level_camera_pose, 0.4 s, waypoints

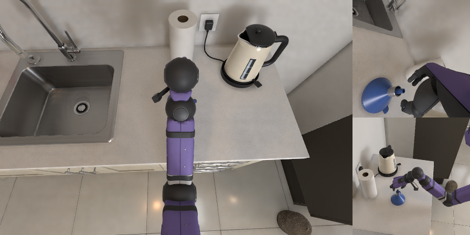R 15 477 353, 31 94 14, -41 0 91, 45, tips 15 17 122, 24 78 123, 6 77 123, -9 31 78, -18 32 71. Base. Camera 626, 0 92 40, 100 0 0
R504619338531594514459500591045t500500500i500500500m500500500r500500500l500500500 B500500500

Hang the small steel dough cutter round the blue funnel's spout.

R504606328531594514459500591045t500501500r500500499
